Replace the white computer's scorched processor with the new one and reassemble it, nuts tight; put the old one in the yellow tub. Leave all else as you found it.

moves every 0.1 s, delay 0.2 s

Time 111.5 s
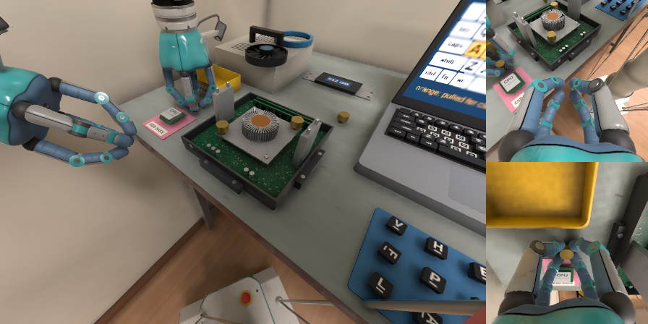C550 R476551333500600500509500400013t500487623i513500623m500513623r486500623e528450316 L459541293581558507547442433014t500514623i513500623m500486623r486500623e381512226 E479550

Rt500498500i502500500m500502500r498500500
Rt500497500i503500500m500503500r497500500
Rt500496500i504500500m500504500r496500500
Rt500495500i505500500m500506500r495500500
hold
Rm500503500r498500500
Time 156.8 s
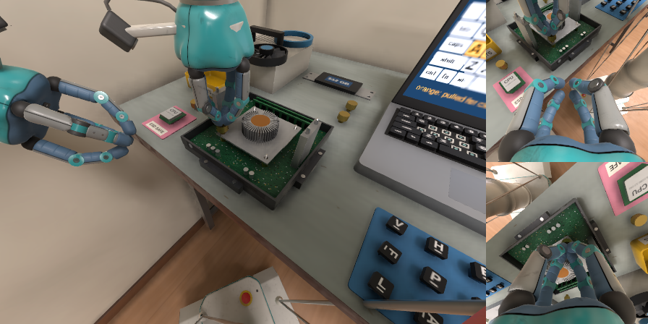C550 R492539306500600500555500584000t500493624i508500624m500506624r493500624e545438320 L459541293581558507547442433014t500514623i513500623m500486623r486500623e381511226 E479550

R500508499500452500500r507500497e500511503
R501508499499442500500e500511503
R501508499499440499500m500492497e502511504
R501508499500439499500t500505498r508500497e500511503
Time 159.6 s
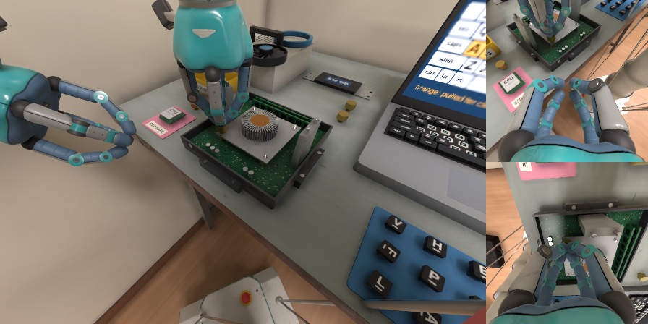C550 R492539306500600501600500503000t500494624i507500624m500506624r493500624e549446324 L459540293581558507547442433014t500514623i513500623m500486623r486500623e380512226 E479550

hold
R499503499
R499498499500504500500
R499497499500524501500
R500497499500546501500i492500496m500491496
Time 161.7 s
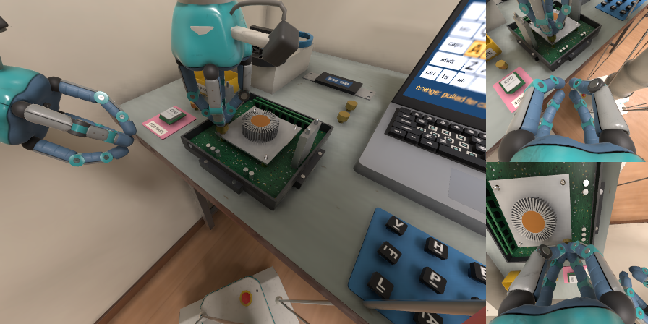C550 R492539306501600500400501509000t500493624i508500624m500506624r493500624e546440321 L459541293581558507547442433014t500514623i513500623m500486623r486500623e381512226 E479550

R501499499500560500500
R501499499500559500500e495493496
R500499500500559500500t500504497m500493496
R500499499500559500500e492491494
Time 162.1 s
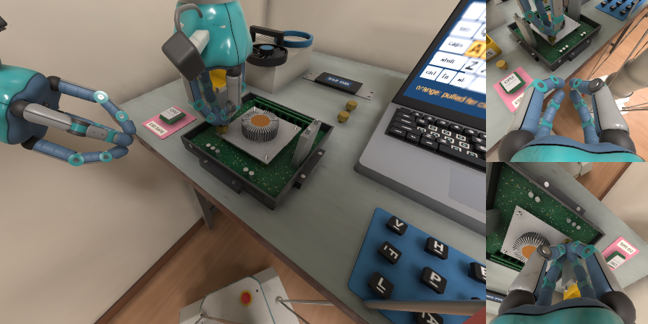C550 R492539306500600500445500584000t500493624i508500624m500506624r492500624e544438319 L459540293581558507547442433014t500514623i513500623m500486623r486500623e381511226 E479550

R500499500500560500500i494500496
R500499500500555500500
R501504499500534500500
R501509499500508500500
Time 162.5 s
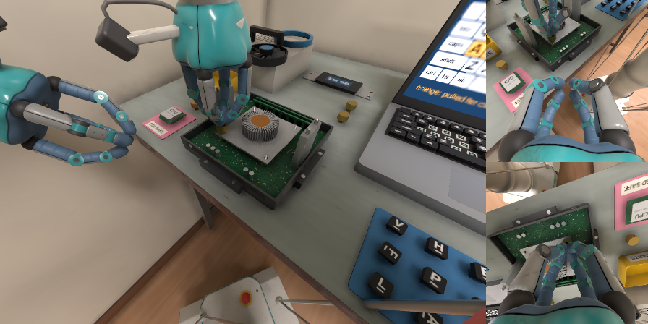C550 R492539306500600500531500595000t500493623i508500624m500506624r493500624e541434317 L459540293581558507547442433014t500514623i513500623m500486623r486500623e381511226 E479550

R501509498500477500500t500504498r506500497e497508502
R500509498500453500500m500494497r506500497e500511504
R500509499499442500500e503514506
R501508499499439500500
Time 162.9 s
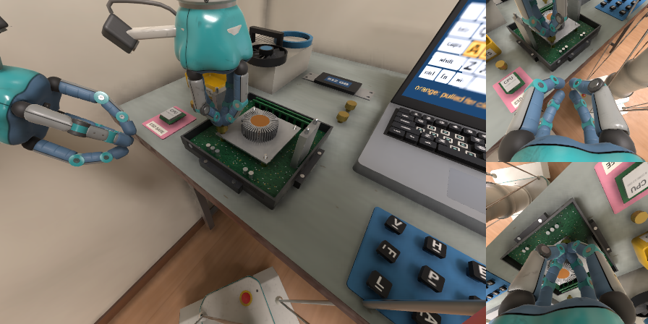C550 R491540306500600500546500589000t500493623i508500623m500506623r493500623e540434317 L459541293581558507547442433014t500514623i513500623m500486623r486500623e381512226 E479550

R501508498500439500500i493500497m500493497r507500497
R501508499500439499500t500505498e503514506
R501508499499439499500e502513505
R502508499499439499500m500492497r508500497e503512505
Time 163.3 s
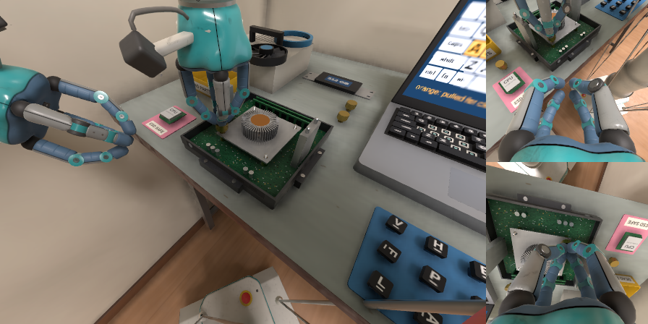C550 R491539306499600501461499592000t500493623i508500623m500506623r492500623e543437319 L459540293581558507547442433014t500514623i513500623m500486623r486500623e381512226 E479550

R502509499500439500500e501512504
R502509499500439500500i492500497e502511504
R502509500500439499500e502512504
R502509500500439499500r508500497e502512504
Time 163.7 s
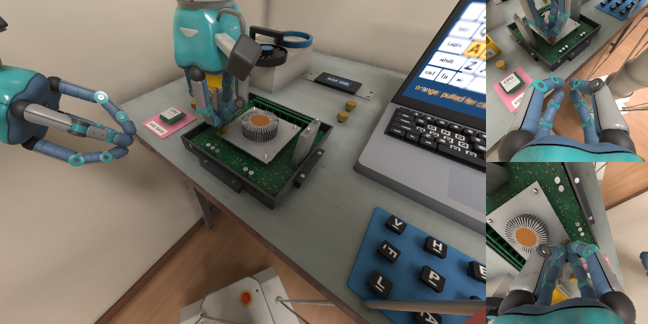C550 R491540306499600500404499527000t500493623i508500623m500506623r493500623e544439320 L459541293581558507547442433014t500514623i513500623m500486623r486500623e381512226 E479550

R502509500500439499500e502512504
R501509501500439499500e500511503
R501509501500440499500e498510502
R501509501500440499500e501510503
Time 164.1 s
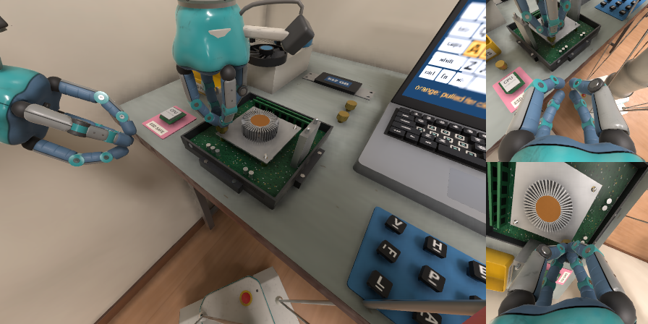C550 R491539306499600500419500442000t500493623i508500624m500506624r493500624e546442322 L459540293581558507547442433014t500514623i513500623m500486623r486500623e381512226 E479550

R501509501500439500500e501511503
R501509501500439500500e499510502
R500509501500439500500e499510502
R500509501500439500500e499510502
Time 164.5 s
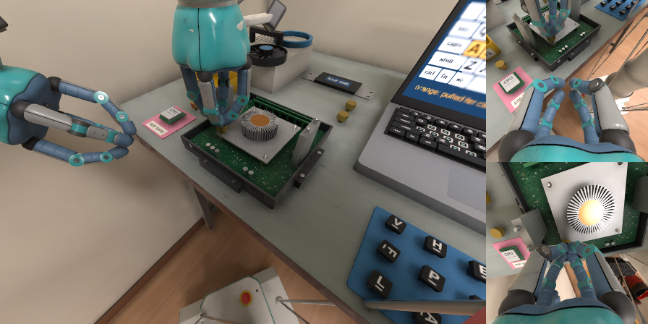C550 R491539306500600500494500400000t500493623i508500624m500506624r493500624e547443322 L459540293581558507547442433014t500514623i513500623m500486623r486500623e380512226 E479550

R500509501500439500500e499510502
R499509501500439500500e499510502
R499509500500439500500e499510502
R499509500500443501500e500510502
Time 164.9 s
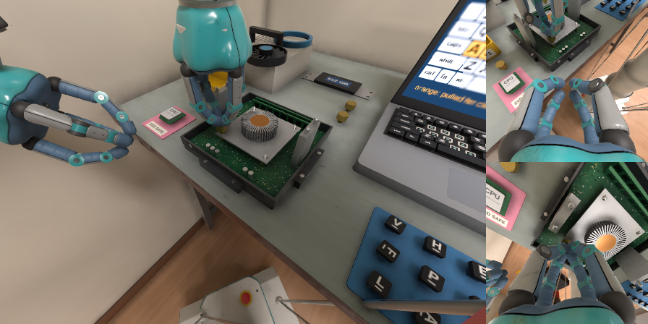C550 R492539306500600500575500433000t500493623i508500624m500506624r493500624e548444323 L459541293581558507547442433014t500514623i513500623m500486623r486500623e380512226 E479550

R499509500500464501500
hold
Ri493500497r507500497
Rm500493497
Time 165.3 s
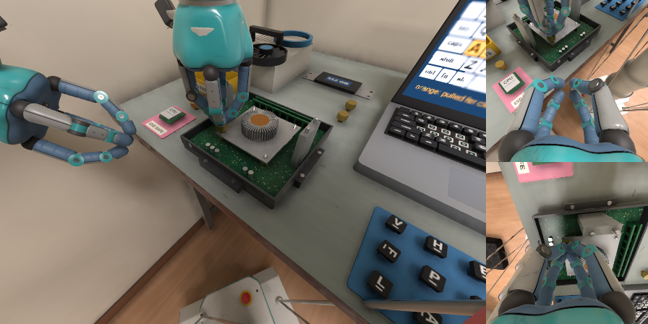C550 R492539306500600500600500501000t500493623i507500624m500506624r493500624e548445323 L459540293581558507547442433014t500514623i513500623m500486623r486500623e380512226 E479550

R499508500r506500497
R499503500t500504498
R499498499500503500500
R499497499500523500500i494500496m500493496
R500498499500545500500m500493496e498497499
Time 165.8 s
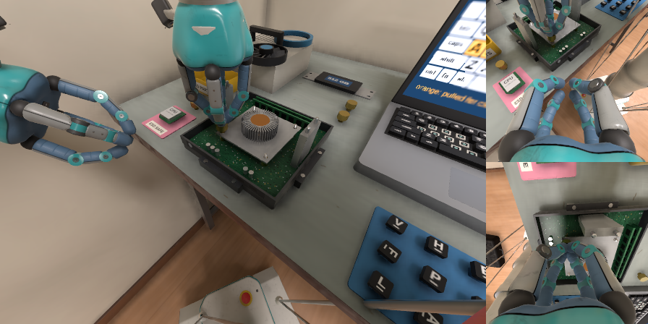C550 R492539306500600500600500502000t500493623i508500624m500506624r493500624e549445323 L459540293581558507547442433014t500514623i513500623m500486623r486500623e381511226 E479550

R501499499500555500500r506500496
R500499500500558500500e498496499
R501499500500558500500
R501498499500558500500e497495498
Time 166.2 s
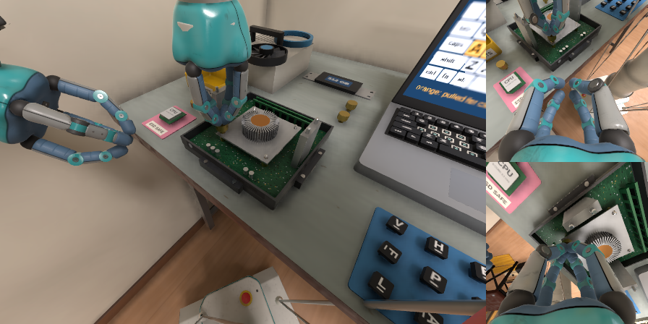C550 R492539306500600500573500431000t500493623i508500623m500506624r492500624e548444322 L459540293581558507547442433014t500514623i513500623m500486623r486500623e381511226 E479550

R500499499500558500500
R500499499500558500500m500494496e495495497
R501499500500558500500i494500497r506500497
R500498499500559500500
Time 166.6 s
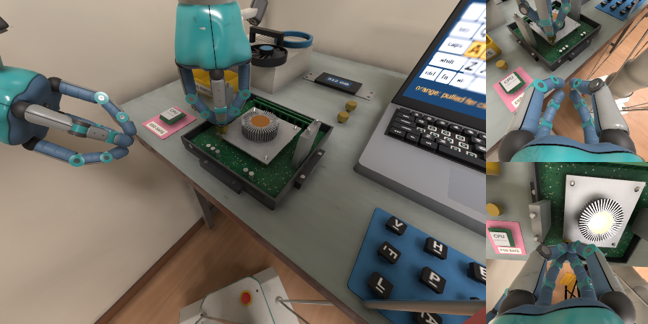C550 R492539306500600500505500400000t500493623i508500623m500506624r492500623e547442322 L459541293581558507547442433014t500514623i513500623m500486623r486500623e381512226 E479550

R500499499500558500500e495495497
R500499499500558500500
R500499499500558500500m500494497
R501499500500558500500e495492496
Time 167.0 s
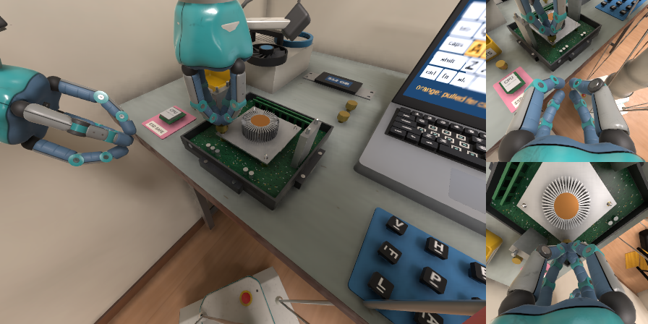C550 R492539306500600500426500432000t500493623i508500623m500506623r492500623e546440321 L459540293581558507547442433014t500514623i513500623m500486623r486500623e381511226 E479550

R501499500500558500500
R500498499500558500500
R500499499500559500500e494494496
R501499499500559500500
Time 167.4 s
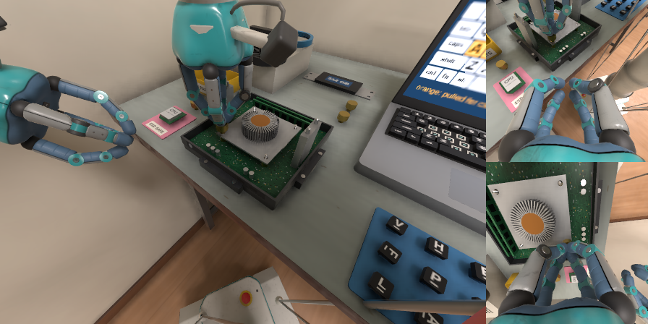C550 R492539306500600500401500513000t500493623i508500623m500506623r492500623e544437319 L459540293581558507547442433014t500514623i513500623m500486623r486500623e381511226 E479550

R500499499500558500500r505500497e492491494
R500499499500558500500
R501499500500558500500e491490492
R501499500500558500500
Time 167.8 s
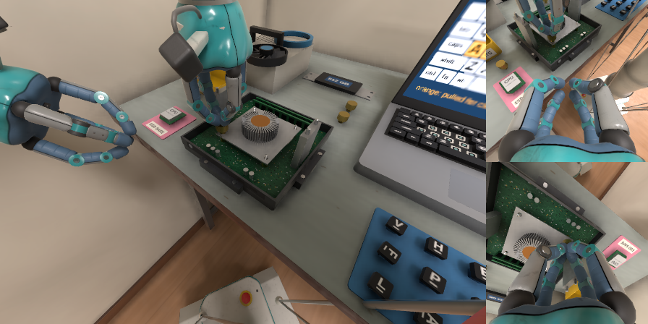C550 R492539306500600500447500585000t500493623i508500623m500506623r492500623e541434317 L459541293581558507547442433014t500514623i513500623m500486623r486500623e381512226 E479550

R500498499500558500500e489489490
R500500499500554500500
R500504500500534500500
R500508500500508500500
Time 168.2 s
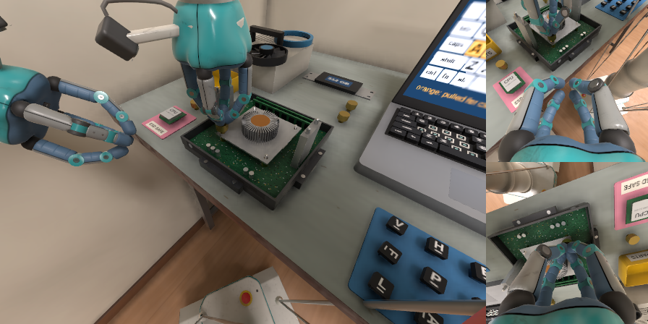C550 R492539306500600500540500592000t500493623i508500623m500506623r492500623e535428312 L459540293581558507547442433014t500514623i513500623m500486623r486500623e381511226 E479550

R501508499500477500500r506500497
R501508499500453500500t500504498i494500497r507500497e506513509
R501508499500443500500m500493497e506515509
R501508499500441499500i493500497e506517510
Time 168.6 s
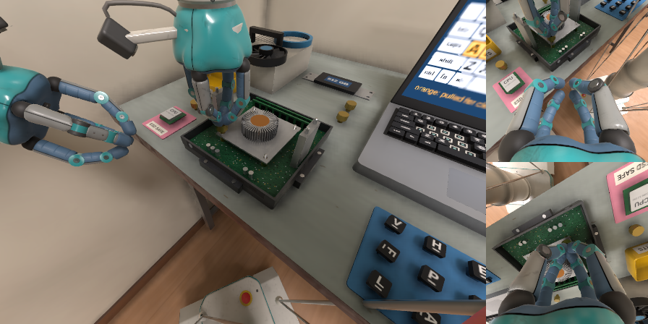C550 R491539306500600500527500596000t500494623i508500623m500506623r492500623e536429313 L459541293581558507547442433014t500514623i513500623m500486623r486500623e381512226 E479550

R501508499499440499500m500492497r508500497e507516510
R501508499499440499500i494500497m500493497r507500497e505515508
R501508499500440500500t500505498i493500497m500492497r508500497e504515507
R501508499500440500500e504515507
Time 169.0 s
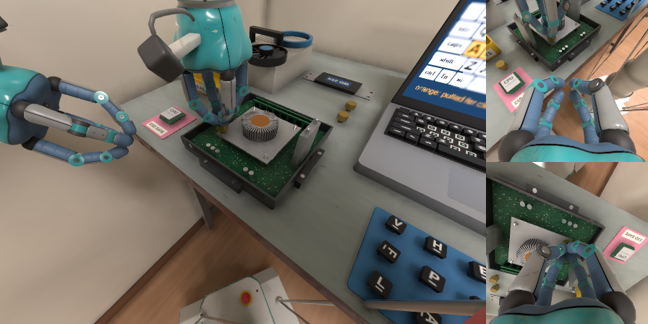C550 R491539306500600500444500583000t500493623i508500623m500506623r492500623e539433316 L459541293581558507547442433014t500514623i513500623m500486623r486500623e381511226 E479550

R501508500499441499500i492500497r509500497e505514507
R501508500499441499500m500492497e503514506
R501508500500440500500e503512505
R501508500500440500500e503513505
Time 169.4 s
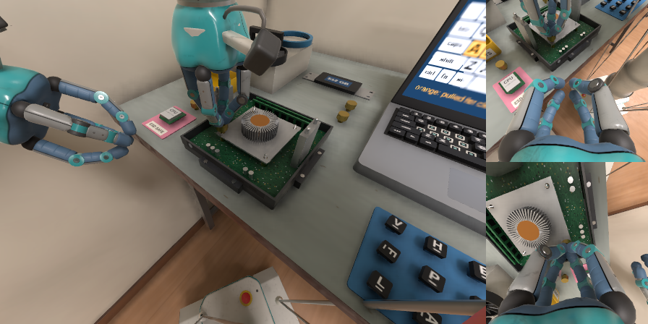C550 R491539306500600500400500510000t500494624i508500624m500506624r493500624e542436319 L459540293581558507547442433014t500514623i513500623m500486623r486500623e381512226 E479550

R501508500500440499500e503513505
R501509500500440499500e501512504
R501509500500440500500m500492496e501512504
R501509500500441500500e502512504
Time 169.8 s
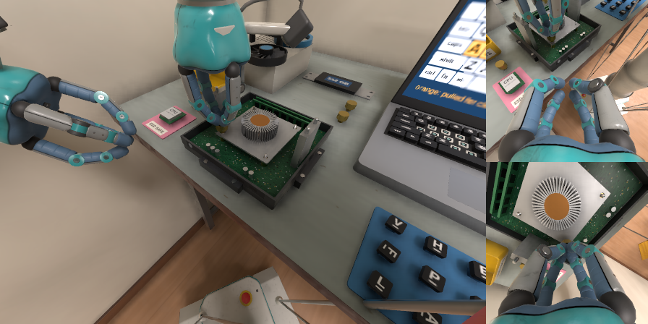C550 R491539306500600500429500429000t500493624i508500624m500506624r493500624e544439320 L459540293581558507547442433014t500514623i513500623m500486623r486500623e381512226 E479550

R501509500500441499500e502512504
R501509500500440499500e500511503
R501508500500440499500e501509503
R501508500500440500500e501510503
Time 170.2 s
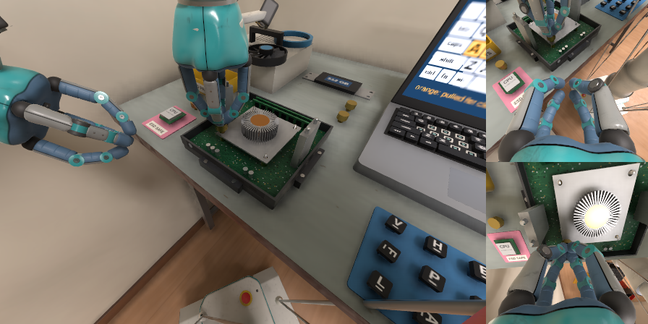C550 R491539306500600500508500400000t500493624i507500624m500506624r493500624e546441322 L459540293581558507547442433014t500514623i513500623m500486623r486500623e381512226 E479550

R501508500500440500500e501510503
R501508500500440500500e499510502
R501508500500440500500e500510502
R500508500500445500500e502510503
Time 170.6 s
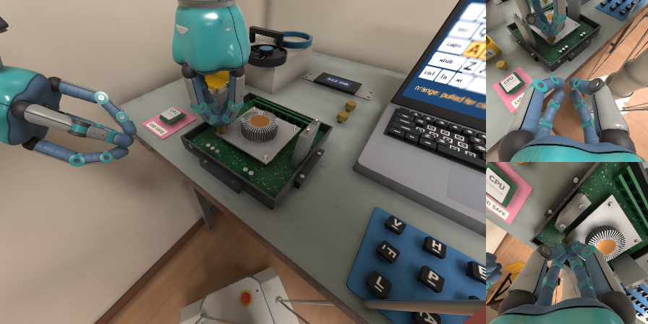C550 R491539306500600500582500443000t500493624i507500624m500506624r493500624e547443322 L459541293581558507547442433014t500514623i513500623m500486623r486500623e380512226 E479550

R500503500500465500500e502505502
R500499500500490500500
R501498500500520500500
R501498500500543500500e499497499
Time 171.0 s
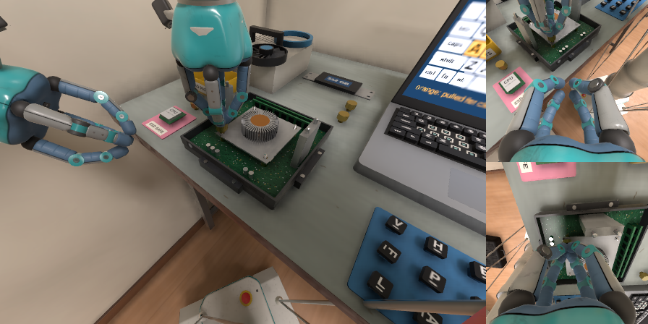C550 R491539306500600500600500502000t500493624i508500624m500506624r493500624e548444322 L459540293581558507547442433014t500514623i513500623m500486623r486500623e381511226 E479550

R501499500500553500500
R500499499500551500500
R500499499500532500500e496497498
R500499499500512500500
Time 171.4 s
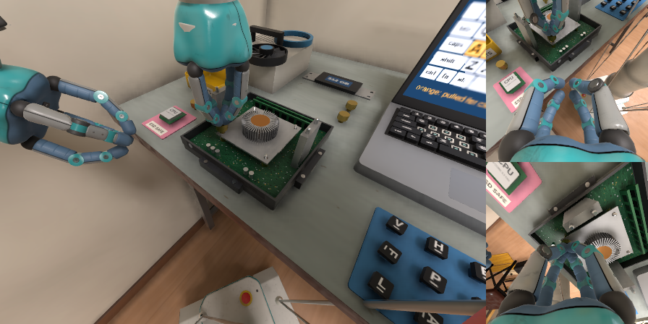C550 R492539306500600500577500436000t500493624i508500624m500506624r493500624e548443322 L459540293581558507547442433014t500514623i513500623m500486623r486500623e381511226 E479550

hold
hold
Rr508500496
Rt500500498i497500497m500497497r503500497
Rt500492500i506500499m500507499r493500499
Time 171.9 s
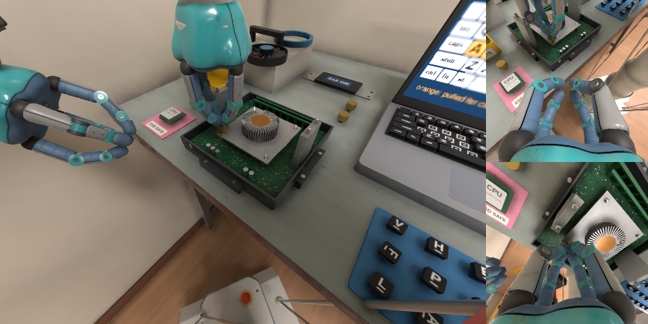C550 R492539306500600500569500428000t500493624i508500624m500506624r493500624e547442322 L459540293581558507547442433014t500514623i513500623m500486623r486500623e381511226 E479550

Rt500487499i512500499m500514499r487500499
Ri512500500
Rt500493500i508500500
hold
hold
